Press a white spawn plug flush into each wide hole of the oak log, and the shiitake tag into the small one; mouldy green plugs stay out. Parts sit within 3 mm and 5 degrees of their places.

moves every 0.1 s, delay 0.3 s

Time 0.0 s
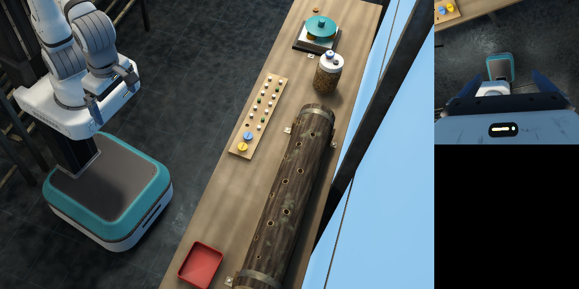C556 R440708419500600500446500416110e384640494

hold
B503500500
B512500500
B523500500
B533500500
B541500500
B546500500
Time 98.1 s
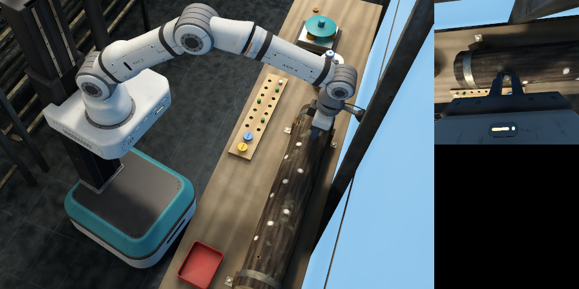C556 R572757433490599504463500407018e489677455

hold
R500500500500500500482
hold
hold
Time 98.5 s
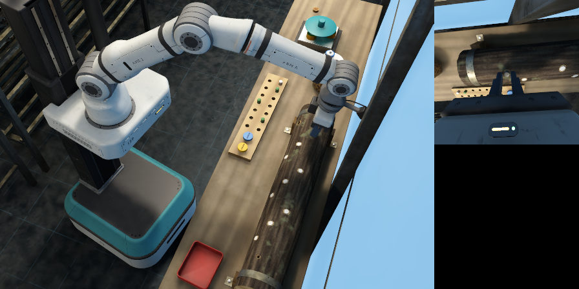C556 R572754433491599504463500407018e489677455

hold
hold
hold
R500501500
R500505500
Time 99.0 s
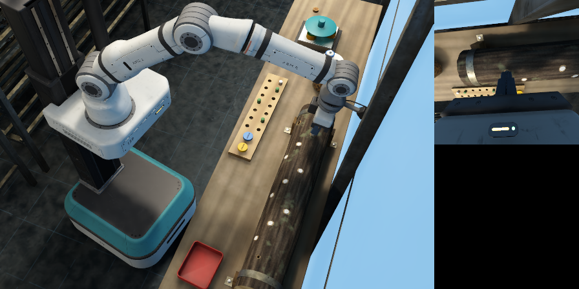C556 R572754433491599504463500407000e489677455

R499511500
R498513501
R498517501
R498519501
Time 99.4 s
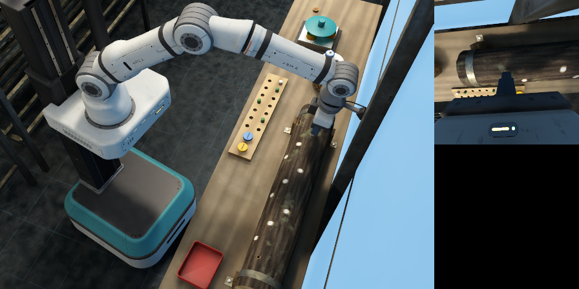C556 R572755433491599504463500407000e489677455

R498520501
R498522501
R498524501
hold
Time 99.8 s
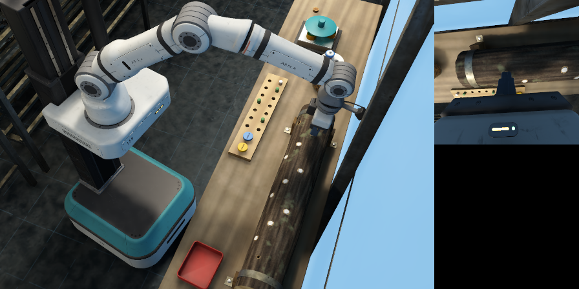C556 R572756433492600504463500407000e489677455

hold
hold
R497502511
R495487522
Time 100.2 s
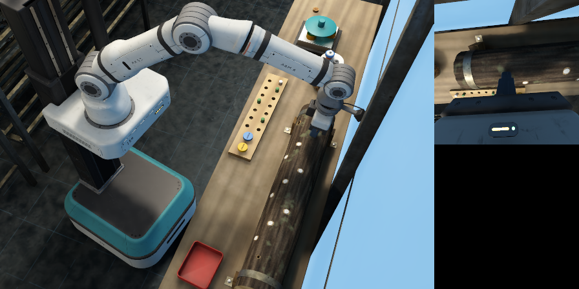C556 R572757433492600504463500407000e489677455

R492480539
R490479548499500499526
R489491553
R490499554500500498500
R490504553500500498500
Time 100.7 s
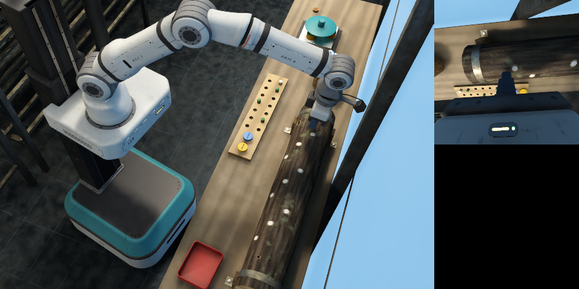C556 R570753441491599504463500407000e486673459

R489506553499500498500
R490509553499500498500
R490511553499500497500
R490513552
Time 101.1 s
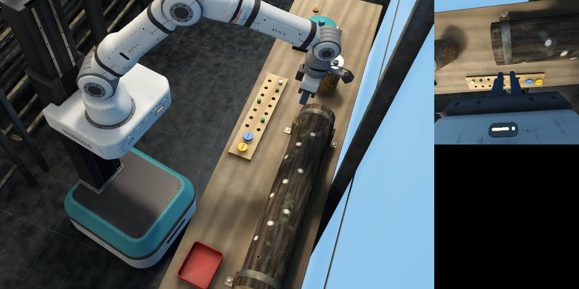C556 R566752463493600503463500407018e481666469

R490516551500500498500
R491521549500500498500
R491524546500500498500
R493529539500499498500
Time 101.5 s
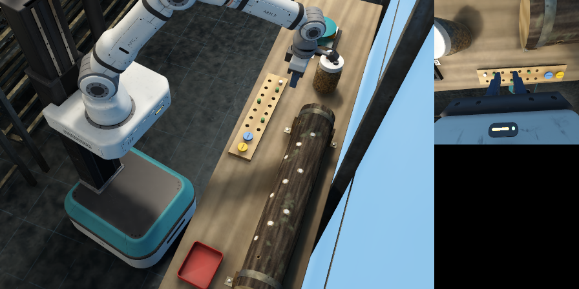C556 R562756484496600501463499407026e477663479

R495531531
R497530519500500499500
R498525510
R499515503
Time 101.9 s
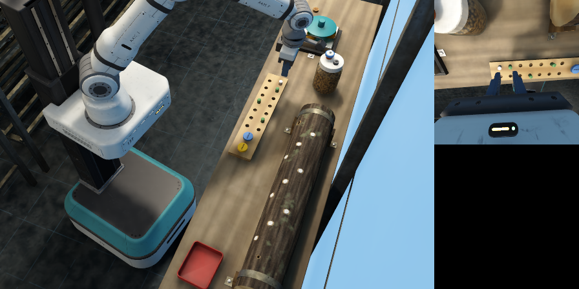C556 R558766503499600500463500407026e477664487

hold
hold
hold
hold
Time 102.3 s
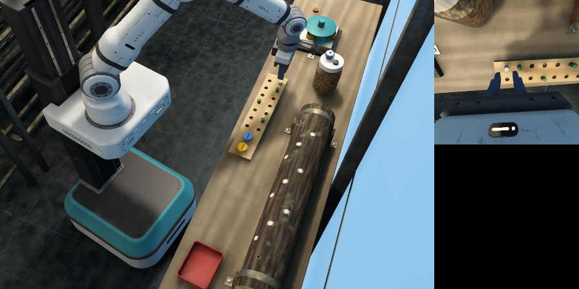C556 R557776509500600500463500407026e480667491

R501508500
R501516499
R501521499
R500520499
R500515500
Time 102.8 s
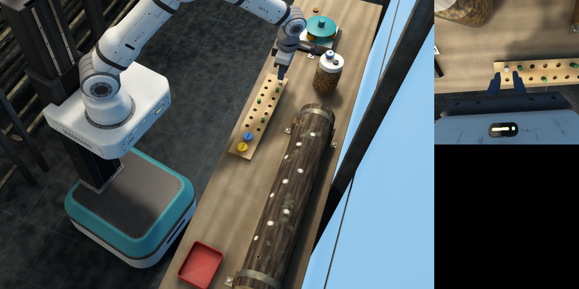C556 R557777509500600500463500407026e481667491

R500509500
R500504500
R500501500
hold
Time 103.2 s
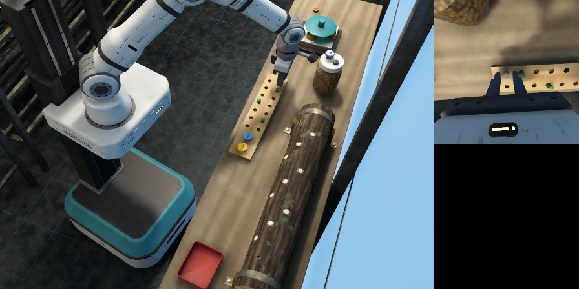C556 R558785508500600500463500407026e484670491

R500500500500500500474
hold
hold
hold
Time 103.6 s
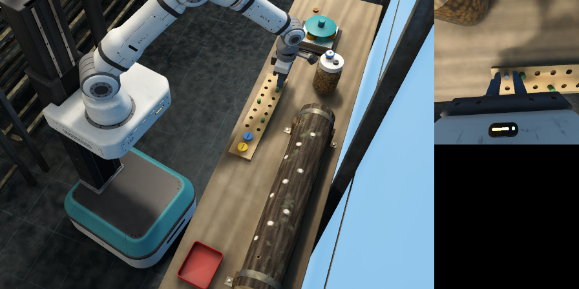C556 R558786508500600500463500407026e485671491

hold
hold
hold
hold
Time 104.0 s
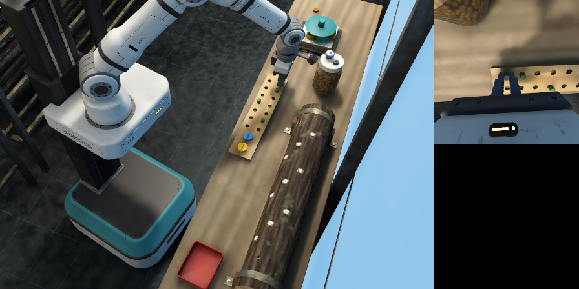C556 R558786508500600500463500407011e485671491

R500486499500500499500
R499473496501500497500
R498465490504499491500
R497466484507498486500
R497469478507499483500
R496473475506499482500
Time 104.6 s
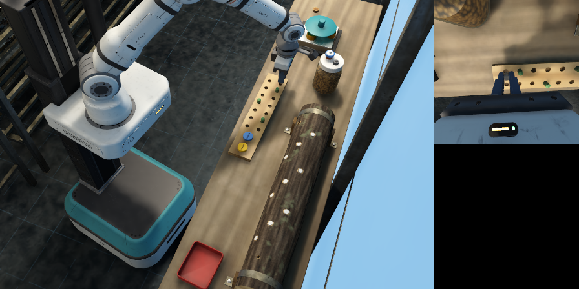C556 R558779507503600501464502407011e482668491

R496479474503500482500
R496483472501500482500
R496486471499501481500
R496487470498502481500
